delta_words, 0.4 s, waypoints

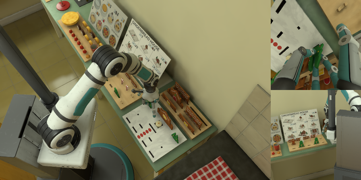R 17 1299 663, -1 100 -7, 86 4 50, 3, tips 0 -13 146, 90 -29 145, 6 5 147, -6 6 146, -89 -29 145. Base. Camera 1370, -5 86 50, 100 6 0

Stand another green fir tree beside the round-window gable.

R down 6 close 3t500509495i500500500m492492494r507493494l500500500 B500500500
